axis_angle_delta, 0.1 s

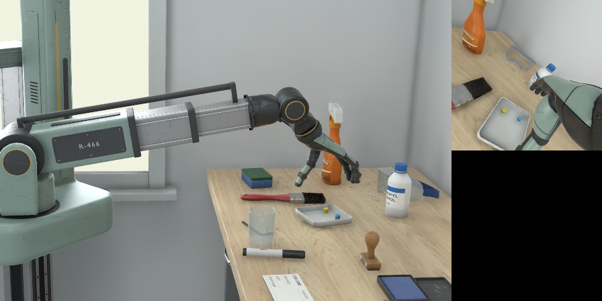R 504 557 96, 0 0 -100, 50 87 0, 96, tips 15 -25 115, 21 119 117, 4 119 117, -13 120 113. Camera 1401 -981 655, -60 76 -27, 78 62 3

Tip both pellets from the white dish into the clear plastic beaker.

position: 0.1 0.0 -0.5; rotation: -0.17 -0.06 0.98 1.1; thumb: 0.0 0.0 0.0; index: 0.0 0.0 0.0; middle: 0.0 0.0 0.0; ring: 0.0 0.0 0.0
